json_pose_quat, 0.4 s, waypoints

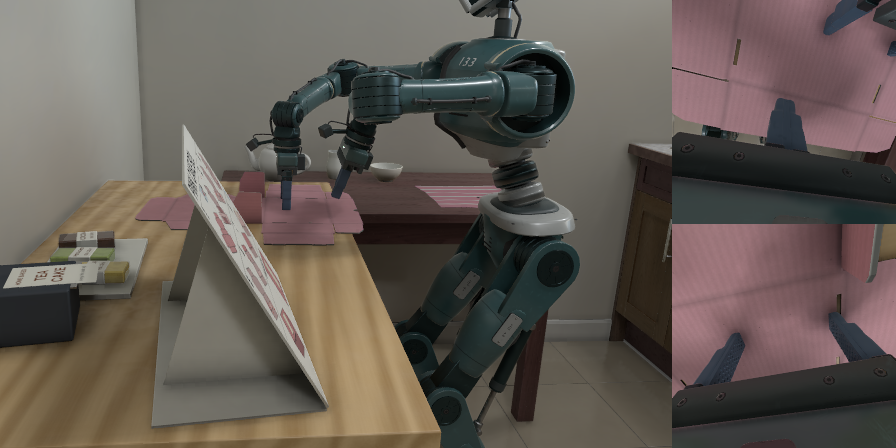R 492 -121 15, 1 0 -100, 0 -100 0, 99. L 377 -21 58, 32 -10 -94, 1 -99 11, 0. Base. Camera 552 1415 405, -12 -95 -28, -99 11 3
{"right": {"position": [0.492, -0.121, 0.015], "rotation": [0.001, 1.000, 0.001, 0.005], "gripper": 0.099}, "left": {"position": [0.377, -0.021, 0.058], "rotation": [0.053, 0.985, 0.012, 0.162], "gripper": 0.000}, "base": [0.000, 0.000, 0.000]}

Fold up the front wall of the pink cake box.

{"right": {"position": [0.492, -0.122, -0.001], "rotation": [0.005, 1.000, 0.001, 0.001], "gripper": 0.100}, "left": {"position": [0.322, -0.020, 0.038], "rotation": [0.023, 0.971, -0.005, 0.236]}}
